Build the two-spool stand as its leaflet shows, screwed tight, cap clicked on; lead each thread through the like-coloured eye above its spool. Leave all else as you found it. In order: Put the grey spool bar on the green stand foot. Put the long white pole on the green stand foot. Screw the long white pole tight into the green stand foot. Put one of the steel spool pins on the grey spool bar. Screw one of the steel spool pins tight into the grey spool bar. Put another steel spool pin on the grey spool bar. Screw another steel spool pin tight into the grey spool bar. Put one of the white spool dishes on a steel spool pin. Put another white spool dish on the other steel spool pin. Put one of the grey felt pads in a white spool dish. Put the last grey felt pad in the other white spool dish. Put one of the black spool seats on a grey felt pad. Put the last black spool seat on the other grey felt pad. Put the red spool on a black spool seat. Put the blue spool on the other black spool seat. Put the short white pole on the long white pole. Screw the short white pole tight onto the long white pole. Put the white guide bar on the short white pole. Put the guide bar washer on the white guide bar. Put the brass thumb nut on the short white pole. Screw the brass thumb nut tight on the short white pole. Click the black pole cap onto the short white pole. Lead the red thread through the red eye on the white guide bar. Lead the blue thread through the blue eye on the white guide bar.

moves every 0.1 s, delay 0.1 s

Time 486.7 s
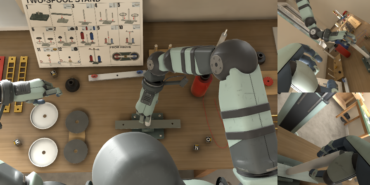C570 R505750323500600500468500405025t513521604i520558606m506558605r492533555e543646318 L434715325541591511412542479028t513489590i513433591m505464562r492466555e399630278

R502500498500490500500t500504500i500494500m500495500
R503499499501499500500t500504500i500494500m500495500
Rt500502500i500499499m500495500
R501500499500500500500t500503499i500496499m500499499
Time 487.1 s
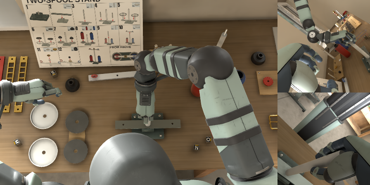C570 R505750323501600499495499400015t513525605i520552606m506552605r492533555e534647315 L434715325541591511412542479028t513489590i513433591m505464562r492466555e399630278

Rt501509497i499494498m499496498r500501498
Rt502515495i499491497m499493496r500500497
Rt501512497i499493498m500495498
R501499499500503500500t501512497i498492498m500494498r500500498
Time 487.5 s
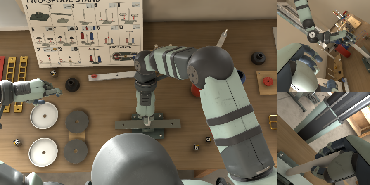C570 R505750323501600499495499400012t513526604i520551606m505551605r492534554e534647315 L434715325541591511412542479028t513489590i513433591m505464562r492466555e399630278

R501499499500521500500r500500498
R501499499500540500500t502512496i498492497r500500498e546500513
R502499500501551501500t502513496r500500498
R502499500501552501500m500494497r500500498
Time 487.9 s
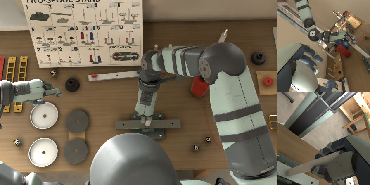C570 R505750323501600499466499406012t512526604i520550606m505551605r492534551e544646318 L434715325541591511412542479028t513489590i513433591m505464562r492466555e399630278

R501499500500552500500t502514496i498491497m500493497r500500498
R500499500500552500500t502515495i498490497m500492496r500501498
R501498500500553500500
R501498500501552500500i498490496r500501499
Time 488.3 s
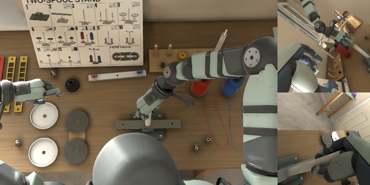C570 R505750323501600499407501464012t513527604i520551606m506551605r492534549e568645319 L434715325541591511412542479028t513489590i513433591m505464562r492466555e399630278

R501499500501552500500t502516494r500501499
R501499500501551500500
R501498500500547500500e494500501
R501498500500543500500e486501503
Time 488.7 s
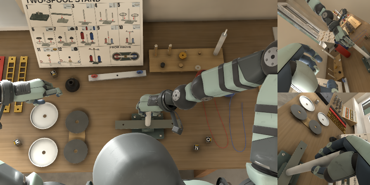C570 R505750322501600499404502529012t512527604i520550605m506551605r492535548e571645318 L434715325541591511412542479028t513489590i513433591m505464562r492466555e399630278

R501499500501540500500
R501499500501536500500
R501499499500533500500e455500499
R501499499500533500500e457508499
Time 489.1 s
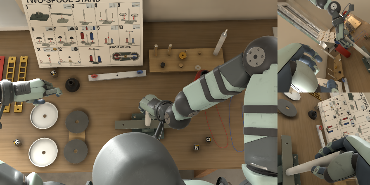C570 R505750323501600499441502580012t513527604i520550605m506551605r492535547e555644319 L434715325541591511412542479028t513489590i513433591m505464562r492466555e399630278

R501499499500534500500
R501499499501535500500
R501499499501532500500t502511497i499494498m499495498
R501498499501520500500t501503500i500499500m500499500
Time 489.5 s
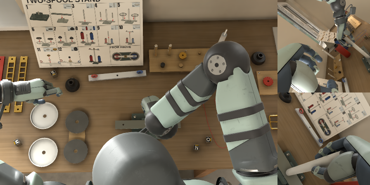C570 R505750323501600499479501598012t512526604i520550605m506551605r492535547e539647317 L434715325541591511412542479028t513489590i513433591m505464562r492466555e399630278

R502499499500508500500t501500500i500501500m500501500
Rt501500500
R502500499499495500500t501500500i500501500m500501500
R501500499500480499500t500499500i500501500m500501500
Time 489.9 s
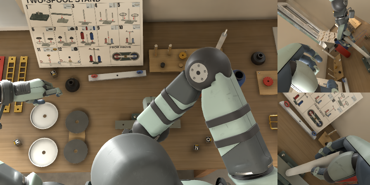C570 R505750323500600500497500600015t512525605i521551605m506553605r492535547e533648315 L434715325541591511412542479028t513489590i513433591m505464562r492466555e399630278

R501500499500468500500t500497500i500504500m500504500e536488507
R502500499500464500500t500493500i500508500m500506500r500499503e545484506
R503499500500465500500t501495500r500499504
R502498500500466501500i499504500r500498505
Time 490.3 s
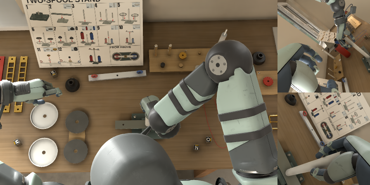C570 R505750323502600499459501591021t512522605i521555605m506556605r492535548e545644317 L434715325541591511412542479028t513489590i513433591m505464562r492466555e399630278

R501499499499466501500t501500500r500499505
R500499499500462501500
R500499499500459501500r500500503
R500499499500454501500
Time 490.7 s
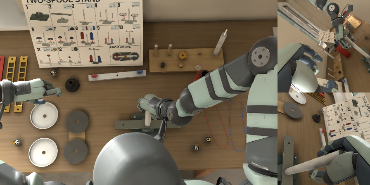C570 R505750323502600500416501554028t513519605i520559605m506559605r492533554e569645318 L434715325541591511412542479028t513489590i513433591m505464562r492466555e399630278

R500499499499450500500
R501499499499448500500
R501499499500448501500
R501499499500448501500
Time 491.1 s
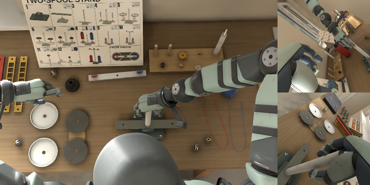C570 R505750323502600499400502494027t513519605i520559605m506559605r492533556e569644318 L434715325541591511412542479028t513489590i513433591m505464562r492466555e399630278

R501500498500447500500
R501500498499448500500
R501500498499448500500t500502500i500498500m500499500
R502500498500448499500t500506500i500495500m500495500
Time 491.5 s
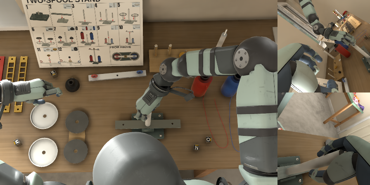C570 R505750323500600500432500426027t513519605i520559605m506559605r492533556e555645319 L434715325541591511412542479028t513489590i513433591m505464562r492466555e399630278

R501500497500449500500i500495500
R501499498500465500500t500505500i500494500m500495500
Rt500505500i500494500m500495500
R503499499500498500500t500505500i500494500m500495500
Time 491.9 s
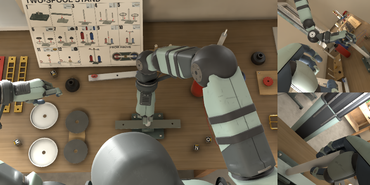C570 R505750323501600499493499400017t513525605i520554606m506554605r492533556e535647316 L434715325541591511412542479028t513489590i513433591m505464562r492466555e399630278

R503500499500500500500t500501500i500499500m500495500
Rt500506498i499496499m500498499
R501500499t502513496i499494498m499495497r500500498
Rt502519493i499491496m499492495
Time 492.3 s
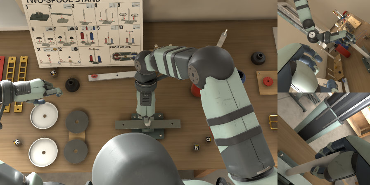C570 R505750323500600499496499400014t512525605i520552606m506552606r492533556e534647315 L434715325541591511412542479028t513489590i513433591m505464562r492466555e399630278

R501500499500500500500t502516495i499492497m499493497r500500497
R501499499500501500500
R501499499500517500500r500500498
R501499499500538500500r500500498e543499512
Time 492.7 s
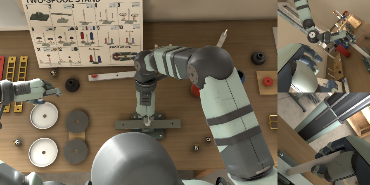C570 R505750323501600499493499400011t513527605i520551605m504551605r492534553e537647316 L434715325541591511412542479028t513489590i513433591m505464562r492466555e399630278

R502499499500550500500
R502499499500552500500t502515495i498491497r500500498
R501499499501552500500t502516494m500493497r500500498
R500499499501552500500t503516494i498490497m500492496r500500498e546499500
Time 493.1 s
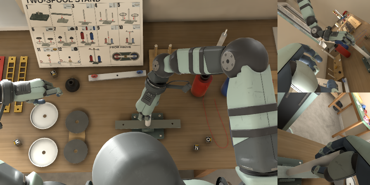C570 R505750323501600499437500423011t512528604i521551605m504551605r492534551e554646319 L434715325541591511412542479028t513489590i513433591m505464562r492466555e399630278

R500498500500552500500r500501498
R501498500500552501500
R501498500501552501500
R500498500501552500500
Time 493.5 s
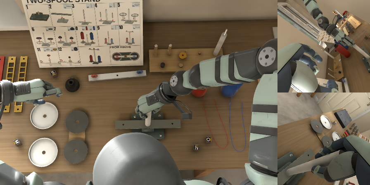C570 R505750323501600499401501488011t513527604i521551606m504551605r492534548e570646319 L434715325541591511412542479028t513489590i513433591m505464562r492466555e399630278

R500498500501548500500r500501499
R500499500501544500500e483500502
R501499500500540500500e476501503
R501499500500537500500
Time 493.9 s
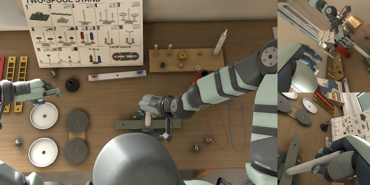C570 R505750322501600499417502555011t513527604i521551606m504551604r492535547e569646319 L434715325541591511412542479028t513489590i513433591m505464562r492466555e399630278

R501499500500534500500
R501499499500533500500t502517494m501494498r500501500e453505499
R501499499500534500500
R501499500500535500500
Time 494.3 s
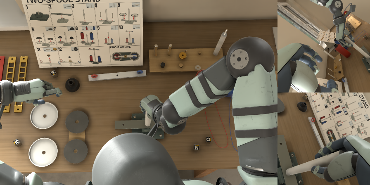C570 R505750323501600499454502589011t512527604i521551606m505551605r492536547e552645319 L434715325541591511412542479028t513489590i513433591m505464562r492466555e399630278

R500499500501533500500t502513496i498493497m500495498
R500499499501522499500t501505499i499498499m500498499
R501499499500510499500t501500500i500501500m499500500
Rt501500500i500501500m500501500e501503501
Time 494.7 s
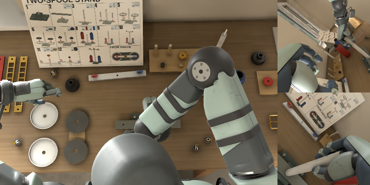C570 R505750323501600500496501600013t511526605i520551605m505552605r492536547e533648315 L434715325541591511412542479028t513489590i513433591m505464562r492466555e399630279

R502500500500497500500t501500500i500501501
R502501499500484500500t501500499i500502500m500501499
R501501499500470500500t501498500i500504500m500503500e534488507
R502500499500464500500t501494499i500508499m500507500r500499502e542482505
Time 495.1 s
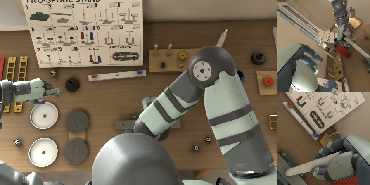C570 R505750323501600499487501599015t512524605i521552606m505553605r492536547e537648316 L434715325541591511412542479028t513489590i513433591m505464562r492466555e399630278

R502499499500464500500t501493500m500507501r500498505
R502499499500466501500t500495500m500504500r500498506
R501499499499466501500t500499500i499501500r500499505
R501499500499463501500r500499504
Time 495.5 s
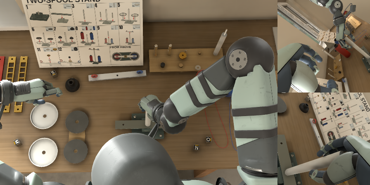C570 R505751323502600500440501580029t513518604i521560605m505559605r492534551e556644319 L434715325541591511412542479028t513489590i513433591m505464562r492466555e399630278

R500499499500460501500
R500499499500455501500
R500499499499451501500
R501499499499448501500
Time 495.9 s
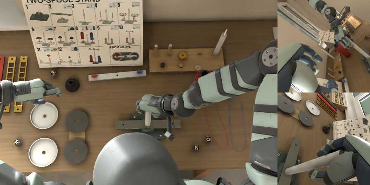C570 R505751323502600500406502535028t513519604i520559605m505559605r492533555e571645318 L434715325541591511412542479028t513489590i513433591m505464562r492466555e399630278

R501499499500447500500
R501500499500448500500
R501500498500448500500
R501500498499448500500
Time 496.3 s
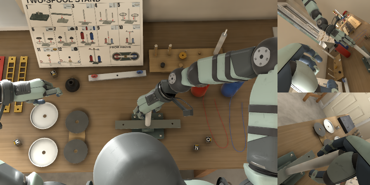C570 R505750323501600500408501460028t513519604i520559605m505559605r492533555e565645319 L434715325541591511412542479028t513489590i513433591m505464562r492466555e399630278

R501500498499448500500
R501500498499448500500t500503500i500497500m500497500
R501499498500448500500t500504500i500496500m500495500
R501499498500462500500t500504500i500496500
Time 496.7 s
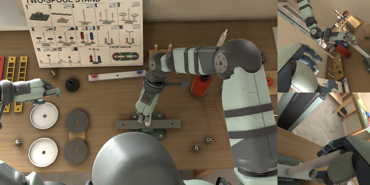C570 R505751323501600499461499408027t513519604i520559605m505559605r492533555e545647318 L434715325541591511412542479028t513489590i513433591m505464562r492466555e399630278

R501499498500482500500t500504500i500495500m500495500
Rt500504500i500495500m500495500
Ri500495500m500495500
R502500499500500500500t500504500i500495500m500495500
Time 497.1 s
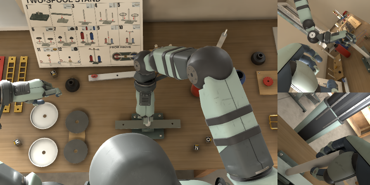C570 R505750323501600499496499400016t513524604i520553605m505553605r492533555e534647315 L434715325541591511412542479028t513489590i513433591m505464562r492466555e399630278

Rt500503499i500498499m500498499
Rt501509497i499496498m500495497r500501498
Rt502516495i499494497m500493496r500500497
Rt502516495i499493498
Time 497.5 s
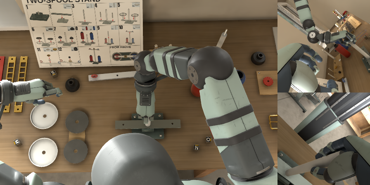C570 R505750323501600499496499400013t513525604i520551605m505551605r492534555e534647315 L434715325541591511412542479028t513489590i513433591m505464562r492466555e399630278

R501499499500514500500t501513496r500500498
R501499499501534500500t501510497i499495499m500494498r500500498e538500512
R502499499501548500500r500500498
R502499500500552500500r500500498
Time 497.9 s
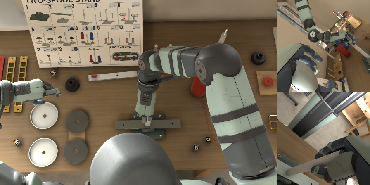C570 R505750323501600499473500404012t513527604i520551605m506551605r492534552e542647318 L434715325541591511412542479028t513489590i513433591m505464562r492466555e399630278

R501499500500552500500t501511497i499494498m499493497r500500498
R501499500500552500500t502512496i499493497r500500498
R501499500501552500500t502514495i498492497m499491496r500501498
R501499500501552500500t502515495
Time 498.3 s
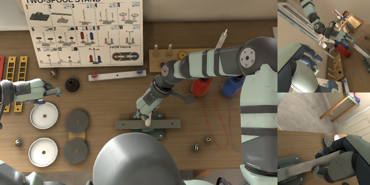C570 R505751323501600499410501457012t513527604i521551605m505551605r492534549e566645319 L434715325541591511412542479028t513489590i513433591m505464562r492466555e399630278

R501499500501552501500r500501499e525501497
R501498500501552501500r500501499
R501498500500550500500
R501499500500545500500e486500503
